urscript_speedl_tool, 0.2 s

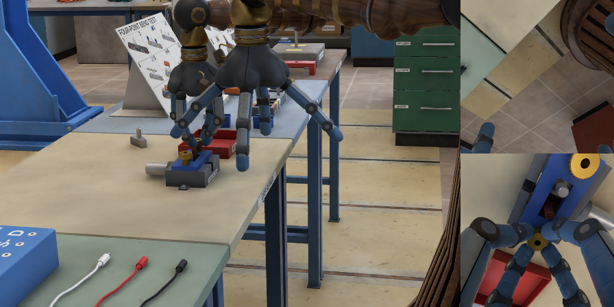R -91 471 1699, 0 100 0, -84 0 54, 21, tips 0 -20 179, 20 0 179, 0 21 179, -20 1 179. L 31 381 1324, 0 100 0, 22 0 98, 195, tips 0 110 179, 146 0 157, 0 -110 179, -146 0 157. Base. Camera 1352, -1 29 96, 100 4 0

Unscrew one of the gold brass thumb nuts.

speedl(in_tool([-0.001, -0.002, 0.000, 0.02, -0.01, -1.95]), a=5) # right
rq_move(247) # right
set_thumb([0.000, 0.000, 0.000]) # right
set_index([0.000, 0.000, 0.000]) # right
set_middle([0.000, 0.000, 0.000]) # right
set_ring([0.000, 0.000, 0.000]) # right
speedl(in_tool([0.000, 0.000, 0.000, 0.00, 0.00, 0.00]), a=5) # left
rq_move(0) # left
set_thumb([0.000, 0.000, 0.000]) # left
set_index([0.000, 0.000, 0.000]) # left
set_middle([0.000, 0.000, 0.000]) # left
set_ring([0.000, 0.000, 0.000]) # left
set_base([0.000, 0.000, 0.00])
